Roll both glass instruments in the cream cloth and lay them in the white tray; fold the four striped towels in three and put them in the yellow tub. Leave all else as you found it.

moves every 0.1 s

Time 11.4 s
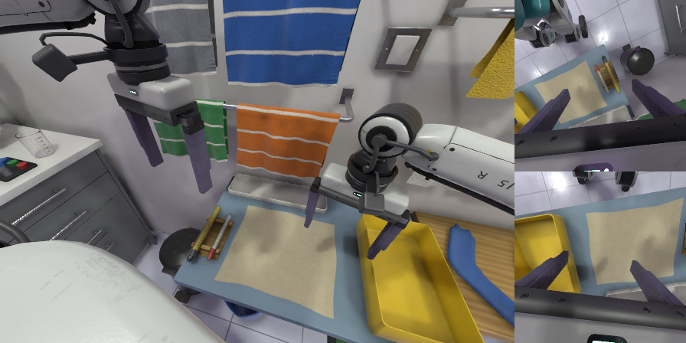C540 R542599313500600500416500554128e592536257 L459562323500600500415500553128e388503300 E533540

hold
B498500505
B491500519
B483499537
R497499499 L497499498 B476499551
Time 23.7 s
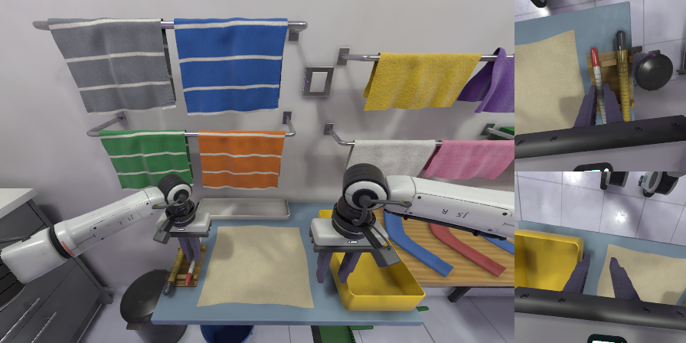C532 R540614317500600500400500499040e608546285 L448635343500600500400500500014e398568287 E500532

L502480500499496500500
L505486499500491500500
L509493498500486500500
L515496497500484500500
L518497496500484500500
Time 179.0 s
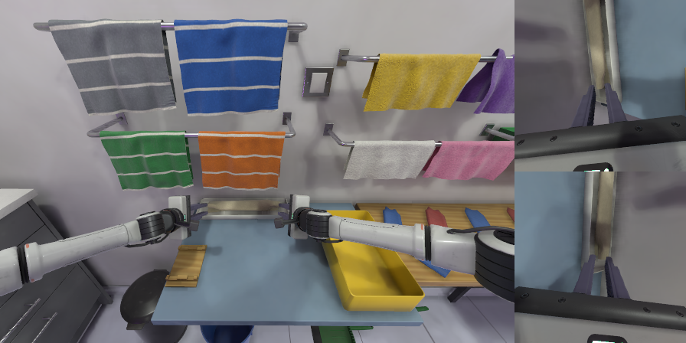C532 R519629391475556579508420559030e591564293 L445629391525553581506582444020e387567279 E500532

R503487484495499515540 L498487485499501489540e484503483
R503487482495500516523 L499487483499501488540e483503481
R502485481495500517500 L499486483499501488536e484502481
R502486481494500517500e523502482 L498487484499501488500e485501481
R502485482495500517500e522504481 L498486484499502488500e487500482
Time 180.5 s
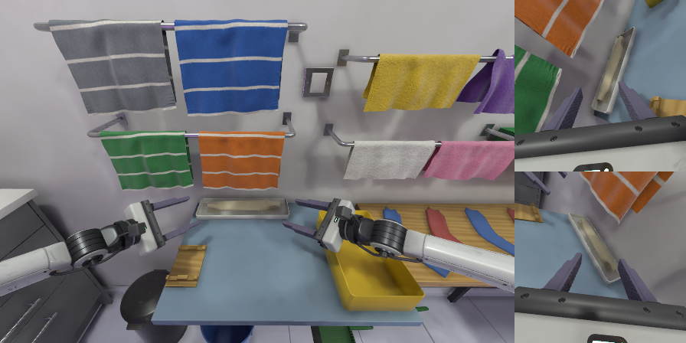C532 R523610367436538567555462574075e618563271 L443610369553534577545566440075e370563257 E500532

hold
R500485497503497505500 L498486498504502496500
R499469493507494510500 L497472496508504492500
R499463491509493512500 L496466494510504491500
R499463491509493512500 L497466494510504491500
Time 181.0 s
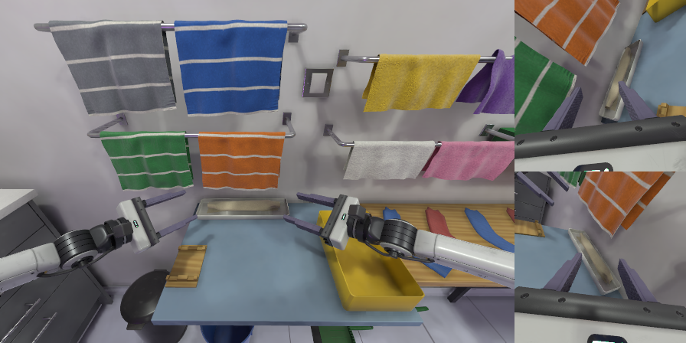C532 R523599365428524565554462575075e620560269 L442601368559522578549567444075e368560254 E500532

R499463491508493512500 L497467495510505491500
R499464491508493512500 L497466495510505491500
R499464491509493513500 L497466494510504491500
R500466492508493512500 L496469494509504492500
R501479495505496507500 L497482496506503495500
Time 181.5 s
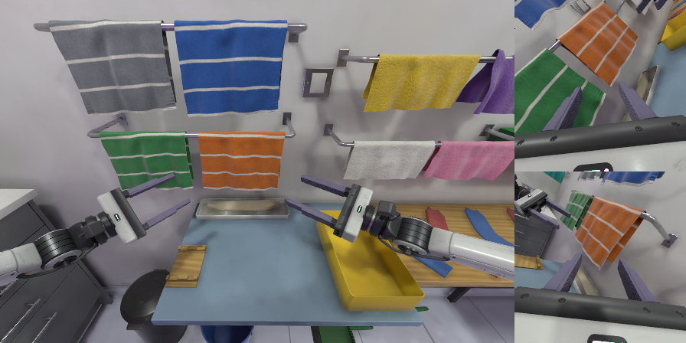C532 R523580360417497556553463576075e623557266 L441583364567497574555568452075e366557251 E500532

R501493498 L499494499
hold
hold
hold
hold
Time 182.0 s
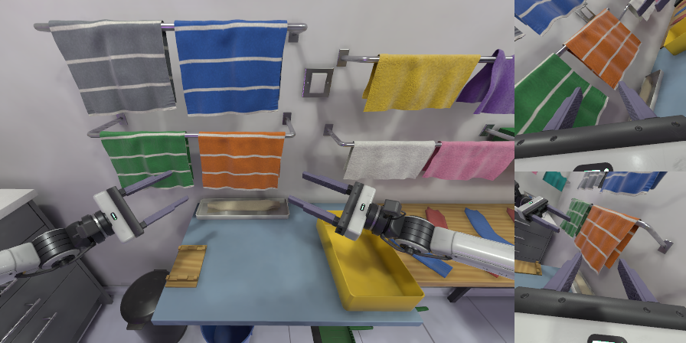C532 R523578359417495555553462576075e623557266 L440581364568495573556568453075e366557251 E500532

R499500501
hold
hold
hold
hold
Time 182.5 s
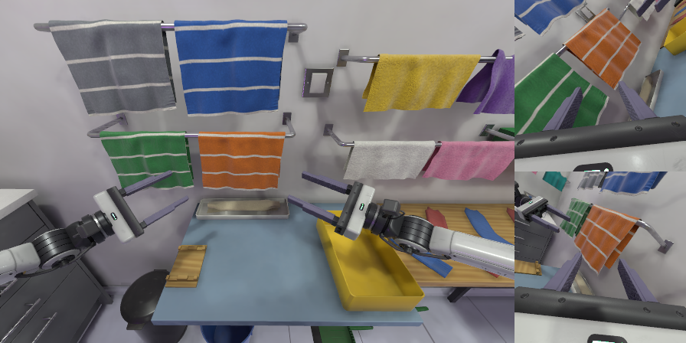C532 R523578360417495556553462576075e623557266 L440581364568495573556568453075e366557251 E500532

hold
hold
R499501500499500502500 L502499500499500497500
R498501500497500505500 L503499499499499493500
R497501500495500508500 L504500498499499489500
R497501499494501509500 L505500498499499486500
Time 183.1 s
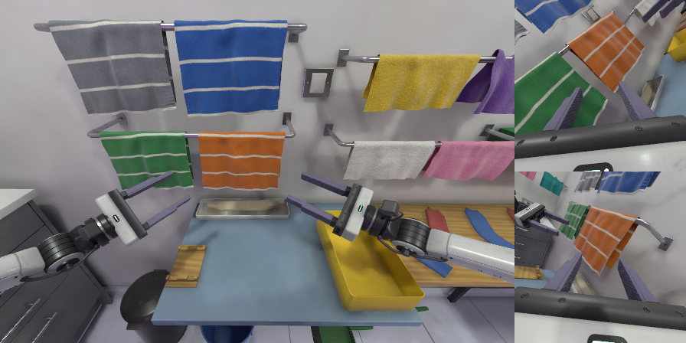C532 R522578360417492556555469577075e622559266 L442581364566489574563562453075e367560251 E500532

R497501499494501510500 L506499499498499484500
R496502499493501511500 L506499498498499482500
R496502500493501512500 L506499498498499482500
R495502499493501512500 L506499498498499482500
R496501499493501512500 L505499499498499482500
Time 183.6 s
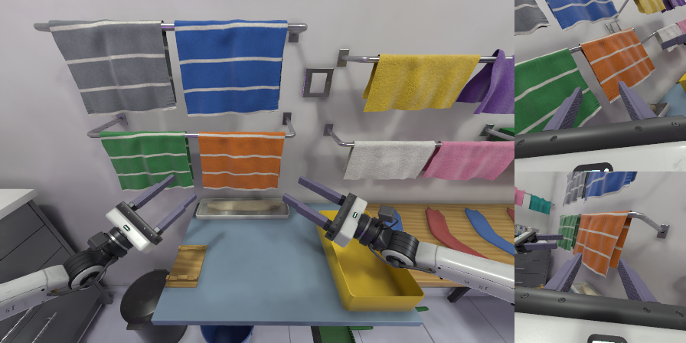C532 R520579359421483559561489579075e620565266 L445581363560473576578539452075e370569253 E500532

R496501499493501512500 L505500499498498483500
R496502500493501511500 L505500499498498483500
R496502500493501511500 L506500499498499482500
R496501501493501512500 L505500499499499482500
R497502501493501512500 L505500499499499482500
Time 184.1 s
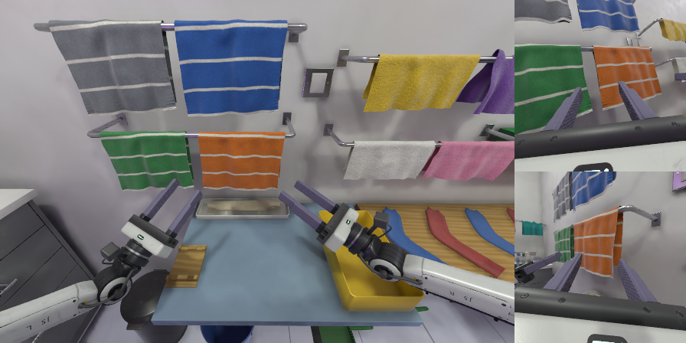C532 R518580359427475563562514577075e617571267 L448581362546458578588509453075e376579255 E500532

R497502500493501511500 L504501499498499482500
R497503500493501511500 L504500499498499483500
R496502500493501511500 L505500500498499483500
R496502501493501512500 L505501500498499482500
R496503501493501512500 L505502500498499482500
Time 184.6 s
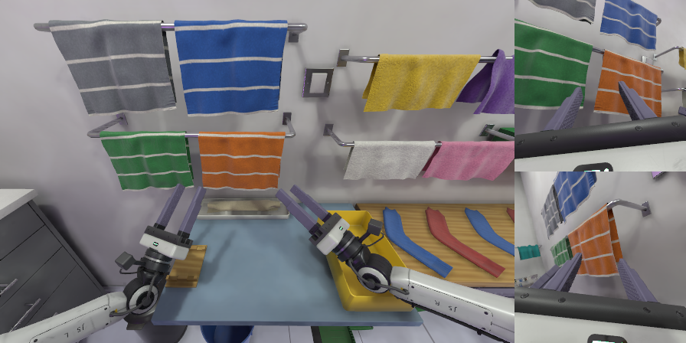C532 R516581359435468569557540572075e614578266 L450581362526447581586475456075e385589257 E500532

R497503501492501511500 L504501500498498483500
R497502501492501511500 L504502500498498483500
R496502501493501512500 L505502500498499482500
R496503502493501511500 L504502501498499482500
R497503502493501511500 L504502501498499482500e519512505
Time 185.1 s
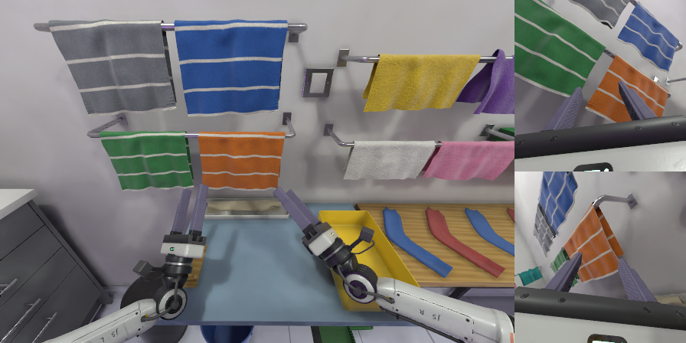C532 R514582360443465574548559565075e609584266 L453582362508444583575449459075e395598258 E500532

R497503501493502512500 L505502500498499482500
R497503501493502512500 L505502500498499483500
R497503502493501511500 L504503501498499483500
R497503502493501511500 L504504501498499482500
R497503503493501511500e491507502 L505504501498499482500
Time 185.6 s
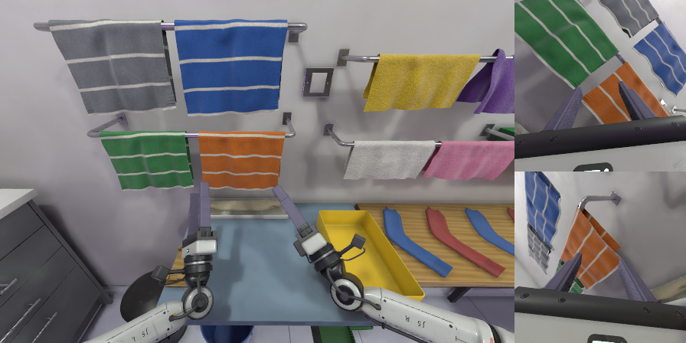C532 R512584361453464581533578553075e605590266 L455583362486449585552423462075e407604260 E500532

R496503503493501512500 L505503501498499483500
R496504503493501512500 L505504501498499483500
R497504502493501511500 L505504500498499482500
R497503502493501511500 L505504500498499482500
R497504502493501511500 L505503501498499483500
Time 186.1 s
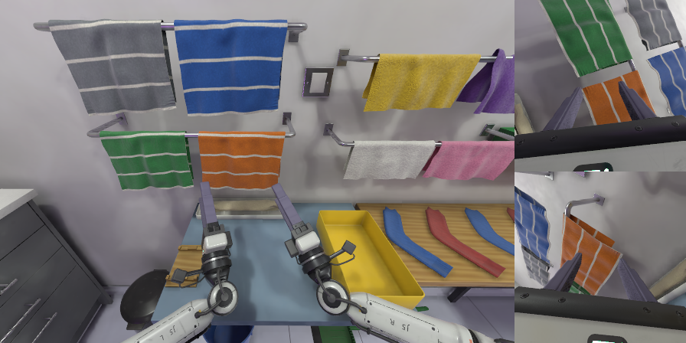C532 R511586362462466586515590542075e599594266 L458585363468460586524409466075e419608260 E500532

R497504503493501511500 L504504502498499484500
R497503503494501510500 L505504501498499485500
R497502502495501508500 L504503501498499488500
R498502501496500505500 L503503501499499491500
R499501501498500503500
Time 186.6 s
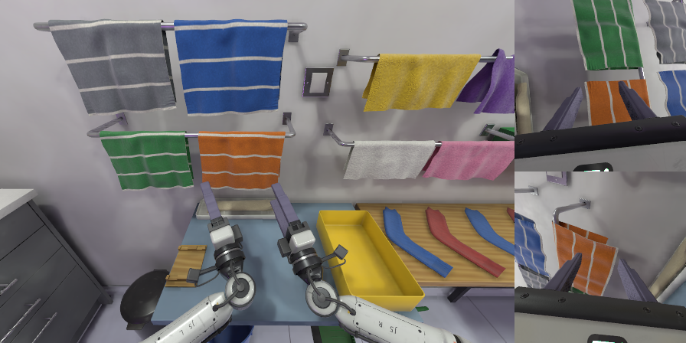C532 R509587364469470590501595531075e595598266 L460587364458472586501405469075e429610261 E500532

hold
hold
hold
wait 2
R500499500
hold
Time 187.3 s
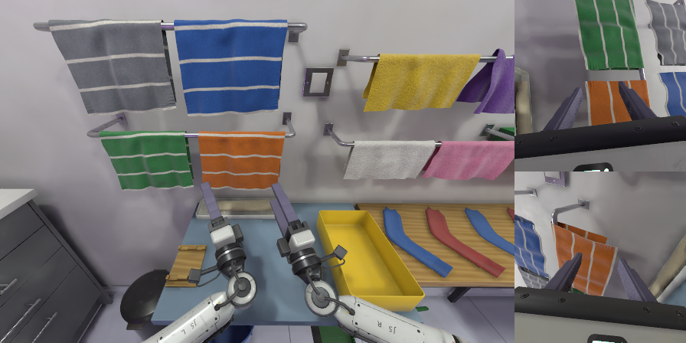C532 R509587364469470590500595531075e594598265 L460587364458472586500405469075e429610261 E500532

hold
hold
R501499502501500500520 L501498501500500500520
R501498504 L502497503501500500500
R500497507502500500500 L502496506503500500500
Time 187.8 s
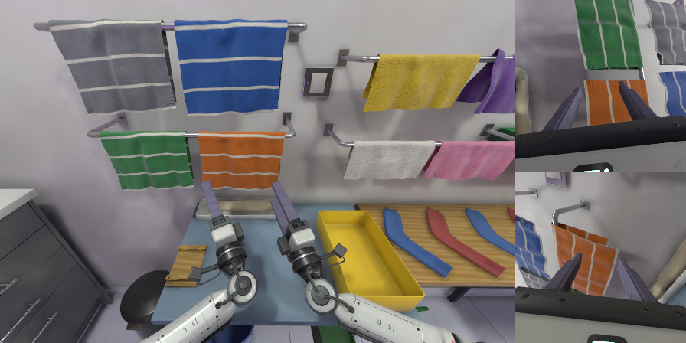C532 R509587365469469590500595532075e594598266 L461587364457471586500405468087e429610261 E500532

R500496509503500500500 L502495508503500500500
R500496510504500499500 L502494509503500499500
R500496510504500499500 L501495509503500499500
R499497511 L499497510502501500500
R498498511 L497498511
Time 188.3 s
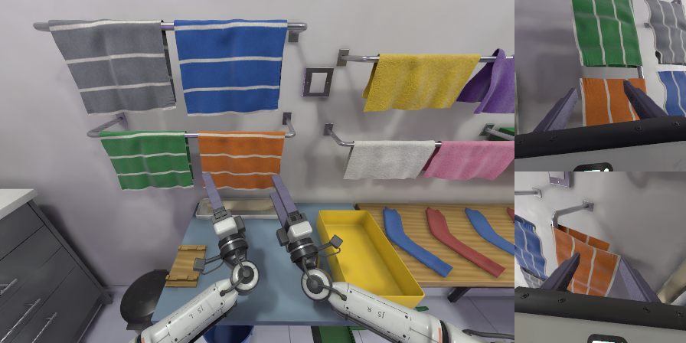C532 R509585371469464588500593537093e592597269 L461584370458467584500407463095e431608265 E500532

R497499511 L495499511500500500500
R496499511 L494499511
R496498510e494496509 L494498511
R496497510 L494497510
R497496509 L495496509
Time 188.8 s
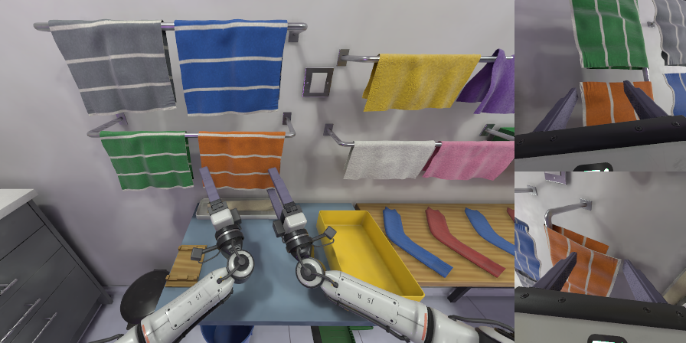C532 R507583376469464588500593538095e588595273 L458583375457467584500407463095e431606268 E500532

R497496508 L496495508e497495507
R498496506 L498495506
R499496505 L498497504
hold
L500499501
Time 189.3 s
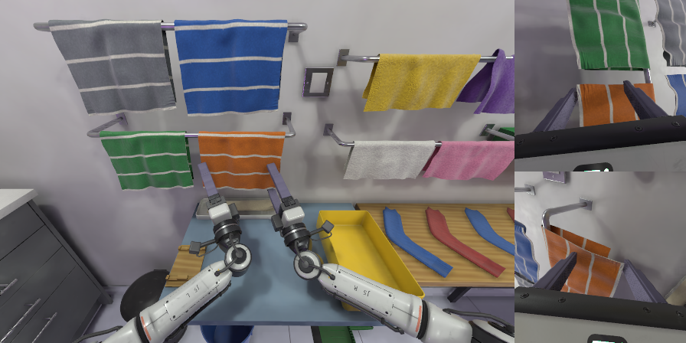C532 R506582379469465588500593537095e587594275 L457581378458467584500407463095e430604270 E500532

hold
hold
R500500500500500500487 L500500500500500500487
hold
hold
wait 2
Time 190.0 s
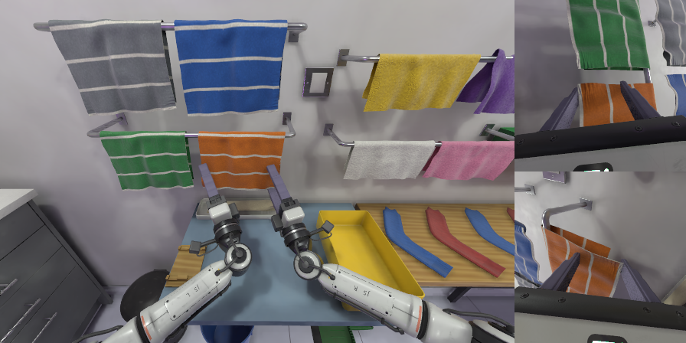C532 R506582379469465588500593537082e587595275 L457581378458467584500407463082e430604270 E500532

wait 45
R500500500500500500490 L500500500500500500490
R500500500500500500490 L500500500500500500490
R500500500500500500490 L500500500500500500490
hold
R500500500500500500492 L500500500500500500492
hold
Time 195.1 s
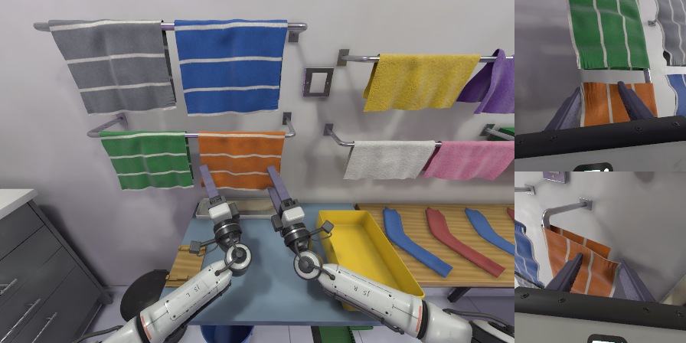C532 R506582379469465588500593537072e587595275 L457581378458467584500407463072e430604270 E500532

hold
hold
hold
hold
R500500500500500500490 L500501500500500500489
